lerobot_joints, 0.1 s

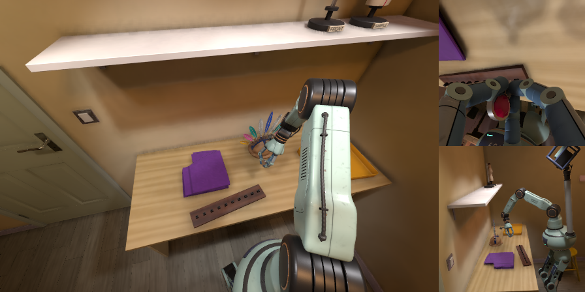R joints 37 52 88 22 60 90, 398 -235 124, -13 44 -89, -81 -57 -16, 4, tips 0 -13 146, 3 2 145, -10 7 145. Torso joints 304. Base. Camera 42 179 834, 60 -26 -76, -40 -92 0
{"j1.pos": 37.3, "j2.pos": 52.1, "j3.pos": 87.9, "j4.pos": 21.8, "j5.pos": 60.5, "j6.pos": 89.7, "grip.pos": 3, "thumb_x.pos": 0.0, "thumb_y.pos": -13.4, "thumb_z.pos": 145.7, "index_x.pos": 3.3, "index_y.pos": 2.0, "index_z.pos": 144.9, "middle_x.pos": -10.1, "middle_y.pos": 7.1, "middle_z.pos": 145.2, "t1.pos": 303.8, "forward.pos": 0.0, "left.pos": 0.0, "turn_left.pos": 0.0}

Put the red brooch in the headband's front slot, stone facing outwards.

{"j1.pos": 38.8, "j2.pos": 51.2, "j3.pos": 88.4, "j4.pos": 25.4, "j5.pos": 59.0, "j6.pos": 95.2, "grip.pos": 0, "thumb_x.pos": 0.0, "thumb_y.pos": -3.5, "thumb_z.pos": 140.8, "index_x.pos": -2.7, "index_y.pos": -1.9, "index_z.pos": 140.9, "middle_x.pos": -0.1, "middle_y.pos": -3.9, "middle_z.pos": 137.2, "t1.pos": 303.8, "forward.pos": 0.0, "left.pos": 0.0, "turn_left.pos": 0.0}
